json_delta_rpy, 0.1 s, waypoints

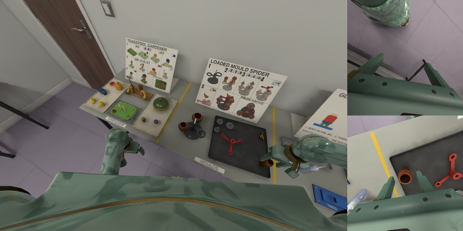R 251 -452 77, 0 1 -100, 37 93 1, 58. L 278 244 4, 0 0 -100, 0 100 0, 110. Base. Camera 107 4 660, 55 3 -83, 5 -100 0

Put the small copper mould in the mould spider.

{"right": {"position": {"x": 0.0, "y": 0.1, "z": 0.3}, "rotation": {"roll": 0.0, "pitch": 0.1, "yaw": -0.2}, "grip": 0.17}, "left": {"position": {"x": -0.2, "y": 0.5, "z": -0.4}}, "base": {"forward": 0.3, "left": 0.1, "turn_left": 0.0}}
